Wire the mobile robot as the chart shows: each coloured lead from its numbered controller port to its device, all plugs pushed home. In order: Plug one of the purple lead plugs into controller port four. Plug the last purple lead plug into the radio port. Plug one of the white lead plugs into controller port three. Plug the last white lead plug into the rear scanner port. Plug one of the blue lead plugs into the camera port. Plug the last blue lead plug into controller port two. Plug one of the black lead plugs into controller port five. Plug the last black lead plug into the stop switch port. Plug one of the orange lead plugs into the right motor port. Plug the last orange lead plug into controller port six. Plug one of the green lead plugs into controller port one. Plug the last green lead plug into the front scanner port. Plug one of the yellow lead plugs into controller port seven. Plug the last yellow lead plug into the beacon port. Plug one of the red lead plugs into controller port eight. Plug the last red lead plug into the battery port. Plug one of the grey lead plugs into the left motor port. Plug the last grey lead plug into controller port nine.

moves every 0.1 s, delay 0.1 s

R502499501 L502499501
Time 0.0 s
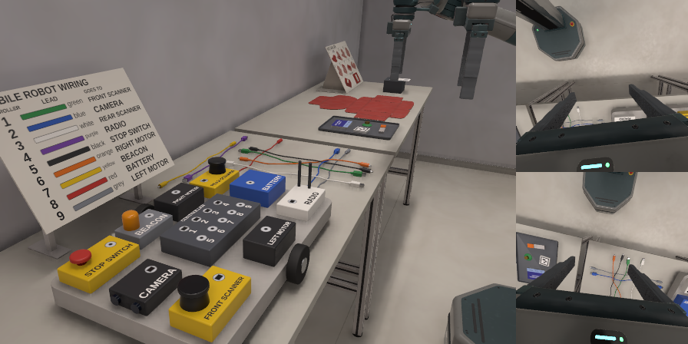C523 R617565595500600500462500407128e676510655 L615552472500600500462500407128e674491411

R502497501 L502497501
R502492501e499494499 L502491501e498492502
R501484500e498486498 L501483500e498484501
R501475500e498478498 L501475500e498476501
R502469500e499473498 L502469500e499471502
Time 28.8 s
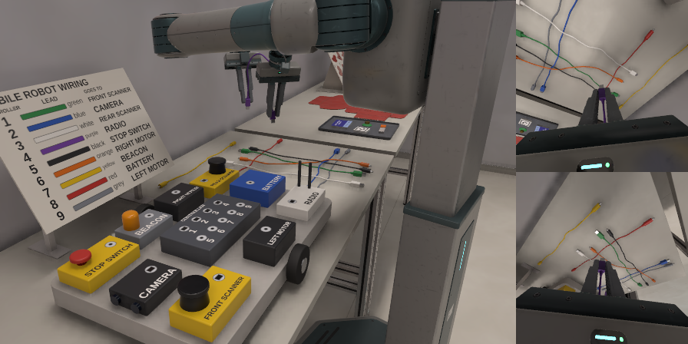C523 R495593621513590459596500528016e572533647 L518594584490595530404499471016e454527516

R505488483494489498500 L540484515520489507500
R505488484495490498500 L537486514518490507500
R504489486495491498500e486495493 L533488512516491507500e536505539
R503491488497493498500 L525490508512493505500
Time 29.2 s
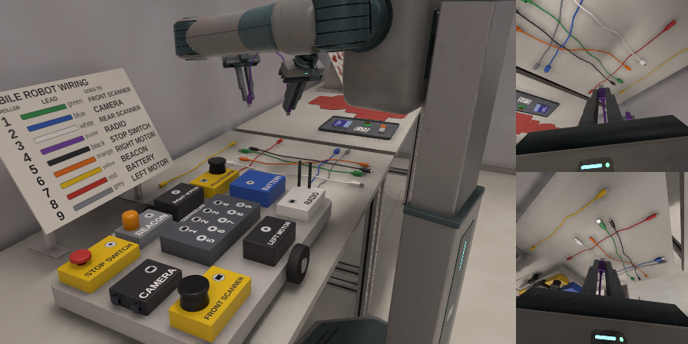C523 R496589615521587455591500541016e568532645 L532589590477584549409499458016e467530532

R502494492498495499500 L518492505509495504500
R501497494499497499500
hold
R500499498
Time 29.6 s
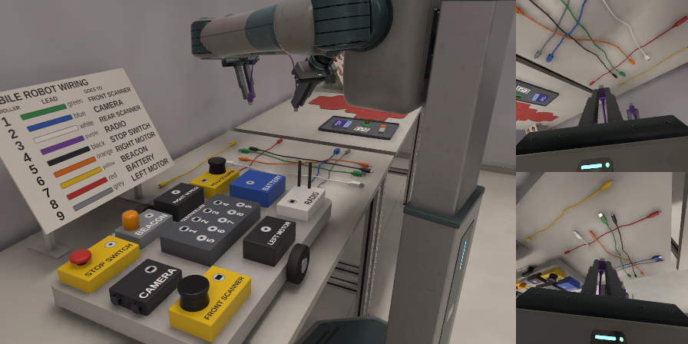C523 R497587614524586454589500546016e566531644 L537587591471579554411500454016e474531538

hold
hold
B500500501
B496504507
B489510518
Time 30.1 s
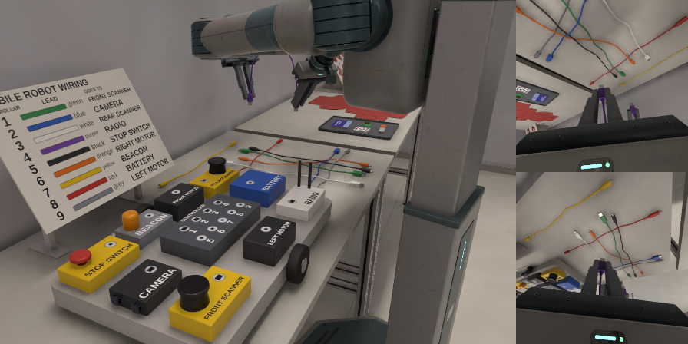C523 R497587613524586454589500546016e565531643 L536587591471579554411500454016e473531537

L500498496 B480518531
B471524544
B464530555
B458535564
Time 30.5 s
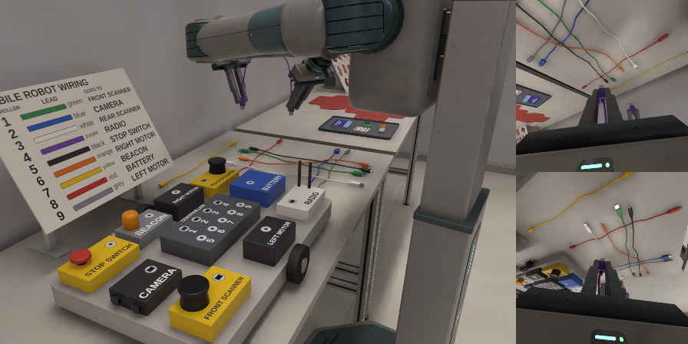C523 R487588591529585457584500555016e550531624 L529587573466579551417500445016e472531507

B454538571
B450540576
B449541578
B449540578
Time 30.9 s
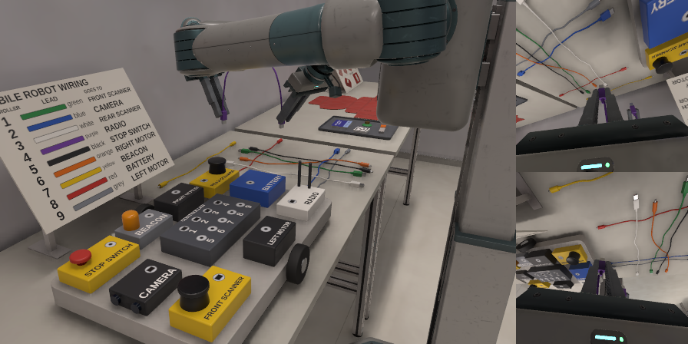C523 R476587548536585463572499569016e535531597 L521587538457579544428500431016e476531469

B452539575
B455536569
B461533561
B467527552
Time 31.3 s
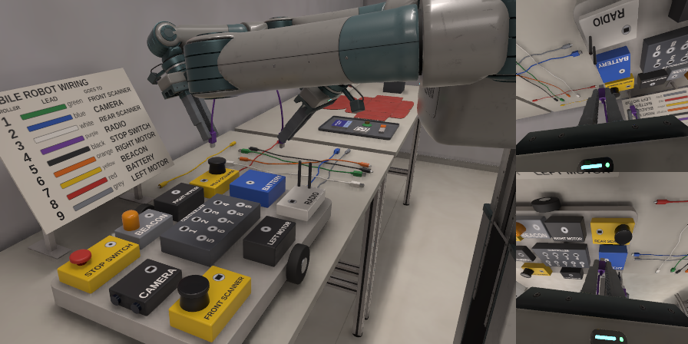C523 R475587495543586472556499583016e520531556 L521587495449579534445500417016e491531419

B475521540
B483515527
B492508514
hold
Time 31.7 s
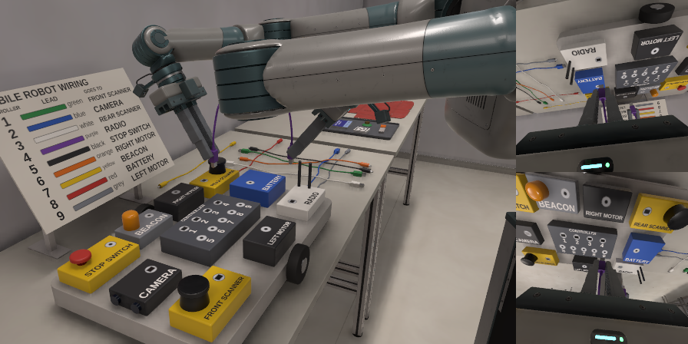C523 R479587466546586478545499589016e516531531 L524587471445579527455500410016e504531392

hold
hold
hold
hold
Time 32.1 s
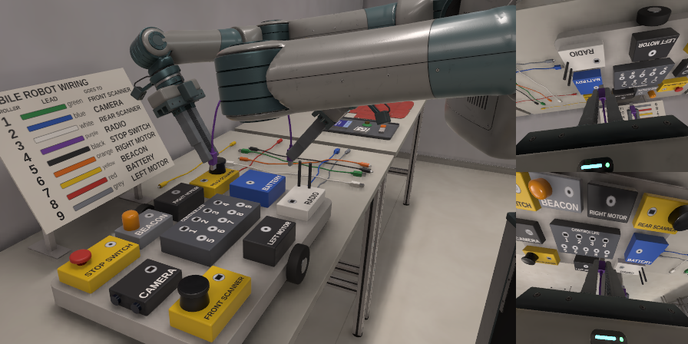C523 R478588465547585477544500590016e516531530 L523588471445579526456500410016e505531391

hold
hold
hold
hold
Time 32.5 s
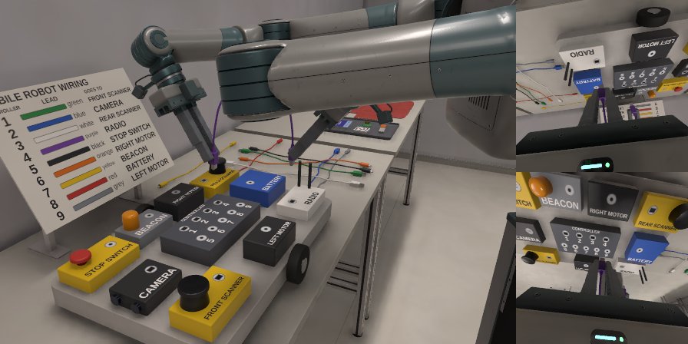C523 R479587465547586478544499590016e516531530 L524587470445579527456500410016e505531390

hold
hold
hold
R502504499 L501505499
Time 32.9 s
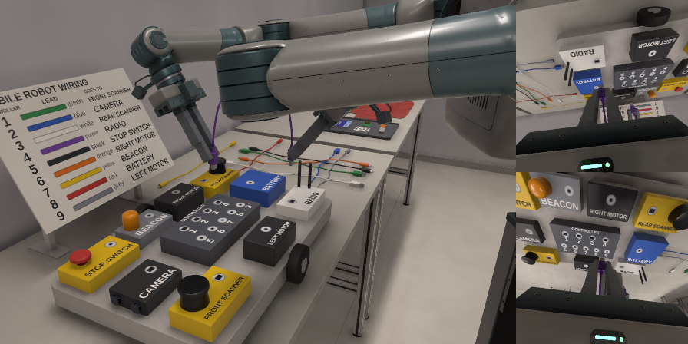C523 R479587465547586477544499590016e516531530 L524587471445579527456500410016e505531391

R502511500 L502512500
R503523501 L503525501
R504532502 L504536502500501500500
R505537502 L503542501e505526496
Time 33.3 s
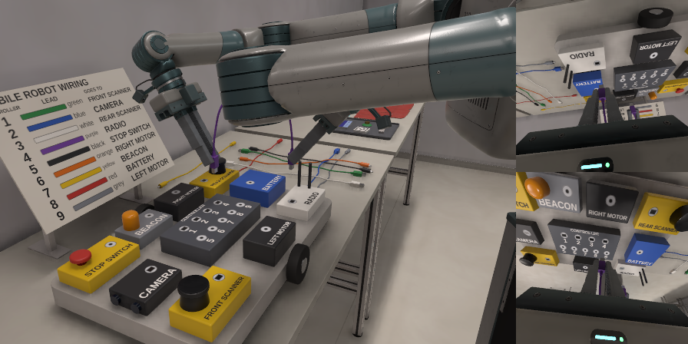C523 R479591465547586478544499590016e517533530 L524591471445579527456500410016e505533391

R504536502 L503541501501501500500e505525495
R503527500 L502531500e503518494
R502518499 L502521499e502513495
R501508499 L502510499
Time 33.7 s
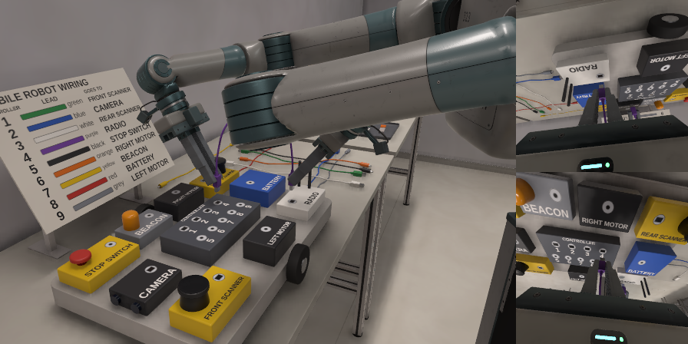C523 R480603466547585477544499590016e518539530 L525605472445579527455500410016e507542390

R501503499
hold
hold
hold
hold
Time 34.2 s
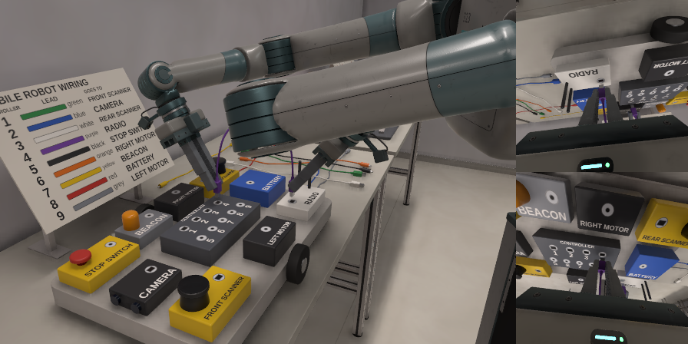C523 R480605466547586477544499590016e518541530 L525607472445579528455500411016e508544390

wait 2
R502501499499500500500 L501501499
R502503498 L501503498
R502506498 L501506498
R501507498 L501508498
R501508498500501500500 L501509499500500500500
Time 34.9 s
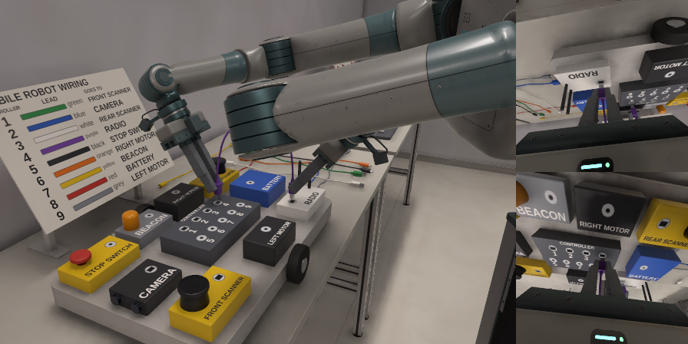C523 R480607466547585477544500590016e518541530 L525609472445579528455500411016e508544390

R501508499 L501509499
R501507499 L501507499
R501505499500500501500 L502505499
L501503499
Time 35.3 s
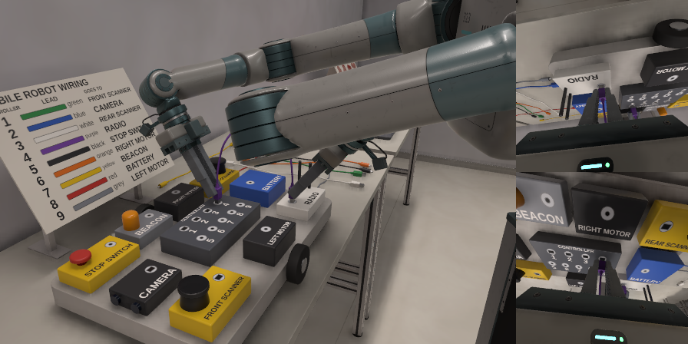C523 R480610466547585476545500589016e519543530 L525612472445579527455500411016e508546389

hold
hold
R502504499 L501504499
R502507499 L501507499499500499500
R502510499 L501509499
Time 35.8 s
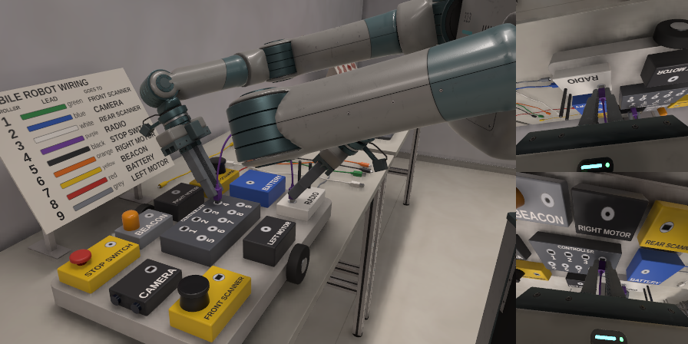C523 R480610466546585476545501589016e519544530 L525613472445579528455500411016e509547389

R502510499 L501510499
R502512499 L501512499
R502513499e499504495 L501513499e500503497
R502511499 L501510499
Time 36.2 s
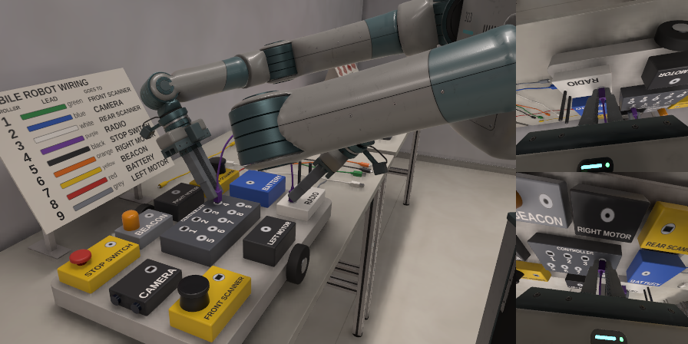C523 R480612466546585476545501589016e519544529 L525614472444578527456500410016e509549389

hold
hold
hold
R502504499 L501504499499500498500
R502499499500500500512 L501500499500500500512
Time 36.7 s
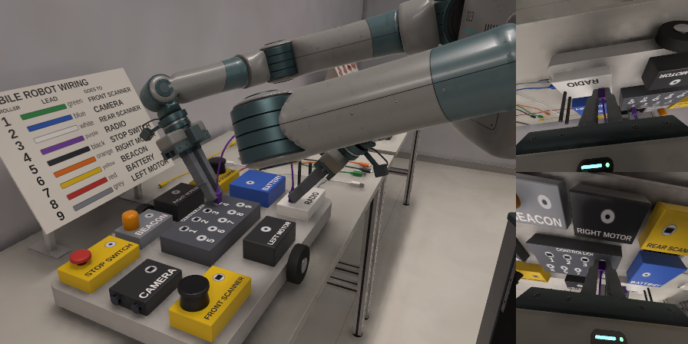C523 R480612466547585476545501589016e519544528 L525614472443577528456500410016e509548390

R502498499 L501499499
hold
hold
hold
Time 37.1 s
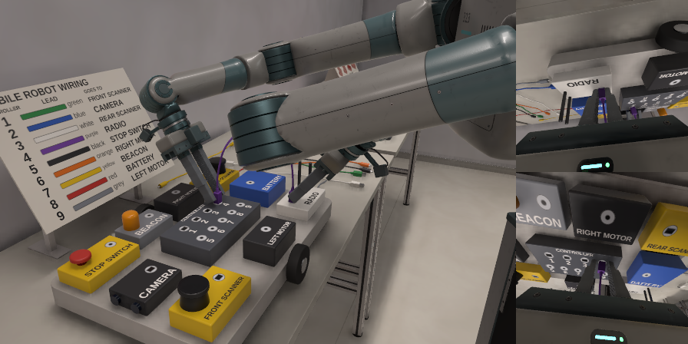C523 R480612466547585476545501589028e519544529 L525614472443577528456500410016e509548390

hold
hold
hold
R501499499 L501498499
R499496499 L503496498
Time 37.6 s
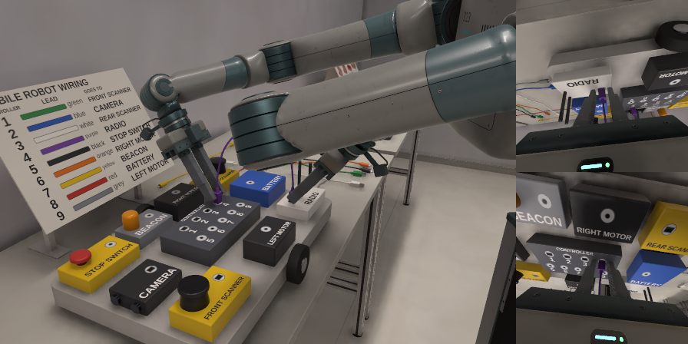C523 R480612466547585476545501589028e519544529 L525614472443578528456500410028e509548390

R497492500 L505492497
R494484502 L509485494
R491476505500500501500 L513477492500500499500e497488502
R489465506501500503500 L517467491499500498500
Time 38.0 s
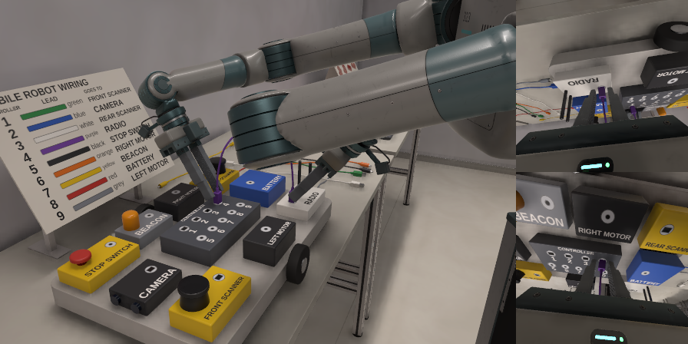C523 R479610466547585476545501589028e518543529 L526612471443578528456500410028e509548390

R488456507502500505500 L517457491497500495500e493473504
R489448505504500509500 L516448492495500492500e489448507
R491442504506500511500e498462511 L513440493494500489500e487423505
R493439503507500514500e499458512 L512435494493500487500e488420501
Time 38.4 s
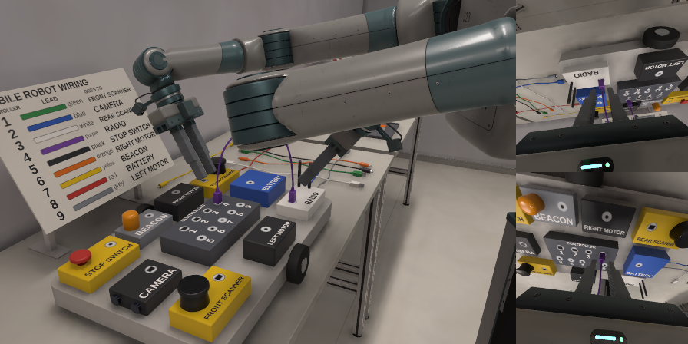C523 R475597468542588477545501589028e517535531 L531599468447581526455500410028e507539392

R494438503508500515500e500458511 L512433494492500485500e493433494
R495442502507500514500e500461508 L511436495492500485500e496443491
R495448502507500512500 L509443495493500486500e499443489
R496461501505500509500 L506456496495500489500e501452490
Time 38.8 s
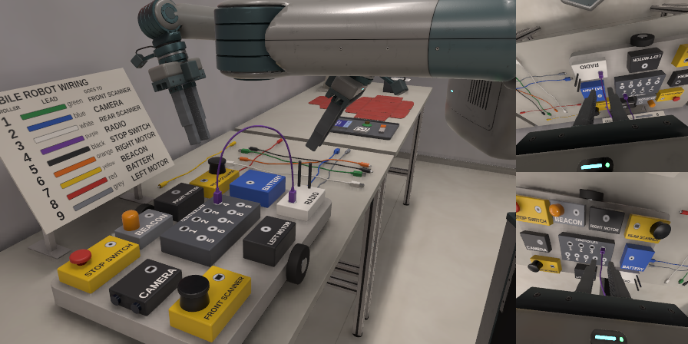C523 R472577470527595485545502589028e518521536 L535578467461590519455499411028e504515392

R498473501504500507500 L505470497497500493500
R500485500 L503483498498500496500
hold
L501497500
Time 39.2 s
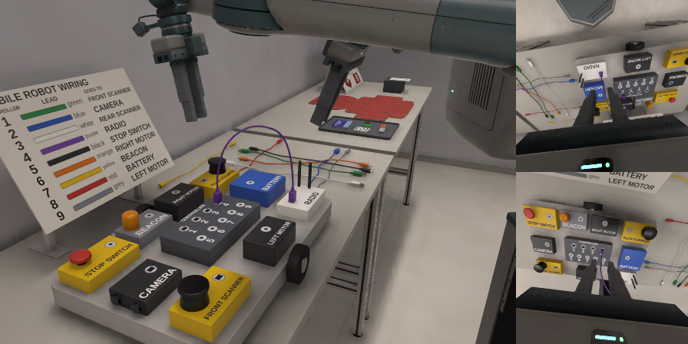C523 R471566470518598490545501589028e518514537 L536566466470594514455499411028e504502390

hold
hold
hold
hold
hold
